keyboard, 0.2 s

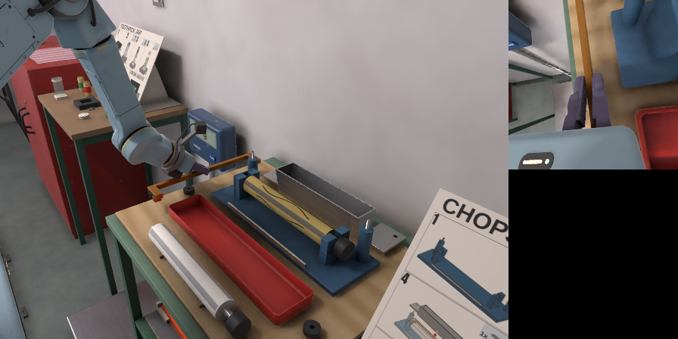R -122 465 831, 62 62 47, 60 0 -80, 8. Base. Camera 533, 0 49 87, 100 -1 0

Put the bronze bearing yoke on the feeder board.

> f18 x8
